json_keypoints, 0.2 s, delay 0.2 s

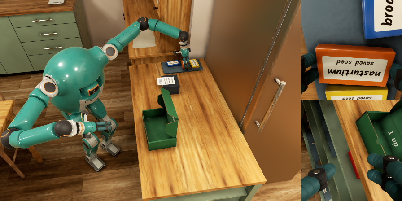R 503 -190 1013, 10 75 -65, 75 37 55, 40, tips 0 -30 145, 12 28 147, -12 28 147. L 435 661 882, 10 10 -99, -70 71 0, 90, tips 0 57 146, 12 -50 147, -12 -50 147. Base. Camera 1144 -567 1898, -47 53 -71, 77 64 -3
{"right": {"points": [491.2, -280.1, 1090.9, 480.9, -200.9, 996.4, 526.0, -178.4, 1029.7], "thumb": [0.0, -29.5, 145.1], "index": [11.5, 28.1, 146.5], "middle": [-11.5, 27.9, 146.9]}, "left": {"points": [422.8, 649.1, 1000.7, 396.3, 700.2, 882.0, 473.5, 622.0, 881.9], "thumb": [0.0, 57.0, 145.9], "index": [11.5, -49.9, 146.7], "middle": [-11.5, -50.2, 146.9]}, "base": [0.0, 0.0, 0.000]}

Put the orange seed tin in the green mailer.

{"right": {"points": [491.2, -280.2, 1090.9, 481.0, -200.9, 996.5, 525.8, -178.5, 1029.6], "thumb": [0.0, -29.2, 145.1], "index": [11.5, 28.5, 146.7], "middle": [-11.5, 28.6, 146.6]}, "left": {"points": [423.9, 619.4, 1064.1, 402.7, 665.2, 945.3, 469.4, 597.6, 945.3], "thumb": [0.0, 42.9, 146.4], "index": [11.5, -37.5, 146.7], "middle": [-11.5, -38.0, 146.9]}, "base": [0.0, 0.2, -0.001]}
